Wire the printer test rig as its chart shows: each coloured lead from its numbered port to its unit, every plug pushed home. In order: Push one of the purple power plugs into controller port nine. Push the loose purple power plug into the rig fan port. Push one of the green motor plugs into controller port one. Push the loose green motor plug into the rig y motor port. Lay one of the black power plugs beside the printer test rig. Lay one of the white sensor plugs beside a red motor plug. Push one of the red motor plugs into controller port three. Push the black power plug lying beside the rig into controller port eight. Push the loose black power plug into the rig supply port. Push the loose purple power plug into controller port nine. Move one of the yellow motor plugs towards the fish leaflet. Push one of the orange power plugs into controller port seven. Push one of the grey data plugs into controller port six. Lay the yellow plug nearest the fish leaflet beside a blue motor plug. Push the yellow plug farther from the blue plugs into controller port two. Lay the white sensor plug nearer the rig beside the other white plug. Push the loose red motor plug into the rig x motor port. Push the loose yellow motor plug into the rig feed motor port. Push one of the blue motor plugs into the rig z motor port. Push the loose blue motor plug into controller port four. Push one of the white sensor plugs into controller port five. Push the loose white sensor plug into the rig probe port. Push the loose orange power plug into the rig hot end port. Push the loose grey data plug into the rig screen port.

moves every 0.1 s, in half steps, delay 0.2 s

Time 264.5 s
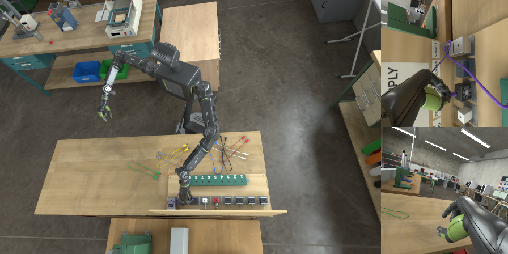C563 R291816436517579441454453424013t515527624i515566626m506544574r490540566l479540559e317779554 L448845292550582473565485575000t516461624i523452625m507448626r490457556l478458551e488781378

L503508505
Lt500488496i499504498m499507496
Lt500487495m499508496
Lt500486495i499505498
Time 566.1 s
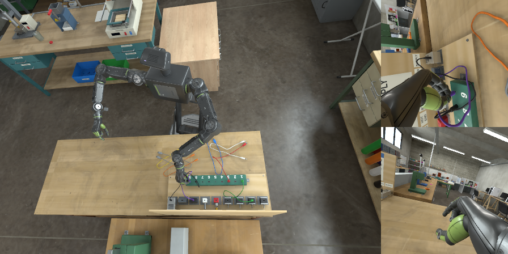C563 R293816398531579447475453415021t515522624i515572625m506543574r490540566l479539559e288775517 L441852323559577476564474573000t517461624i523450624m505450625r490457556l478458551e491780387

L509534504
L509534504
L509534506t499489497i499502500m501505498
L509532506t499492498i500499500m501503499r500501502l501501501
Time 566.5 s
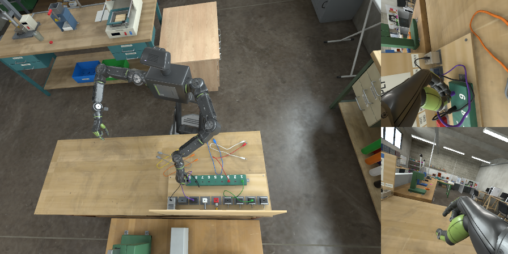C563 R293816398532579447475453415021t515522624i515572625m506543574r490540566l479539559e288775517 L441854322559577475564475573000t517462624i523450624m505451625r490457556l478458551e490780386

L507520506r500501503l501501502
L507510506
L505502503t498489496i499501499m500504498l500500502
R502496500 L504498503t498488496i499502499m500505497l500500501
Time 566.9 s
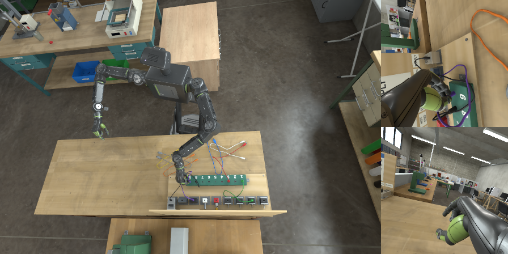C563 R293816398531579447475453415021t515522624i515572625m506543574r490540566l479539559e288775517 L441854322559577475564475573000t518463625i523450624m506451625r490458558l479459552e490780386

L504498503t498487496i499503499m499506497
Lt498487496i499504499m499507497l500500499
Lt498486495m499508496r500500499
Lt499485494i499505498
